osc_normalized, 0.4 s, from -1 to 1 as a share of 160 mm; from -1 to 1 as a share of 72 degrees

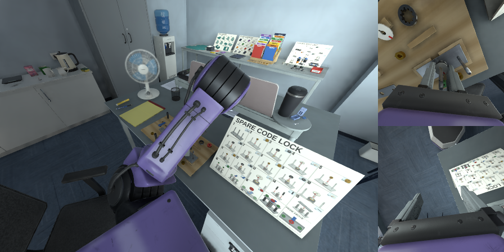R 461 -164 461, 0 0 -100, 0 100 0, 94. L 335 446 39, 0 0 -100, -52 -86 0, 30. Base. Head 56 42. Camera 97 69 627, 42 62 -67, 83 -56 0

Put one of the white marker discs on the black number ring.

[0.000, 0.000, 0.000, 0.000, 0.000, 0.000, -1.00, 0.001, 0.001, -0.007, 0.000, 0.000, 0.000, 0.04, 0.000, 0.000, 0.000, 0.000, 0.000]
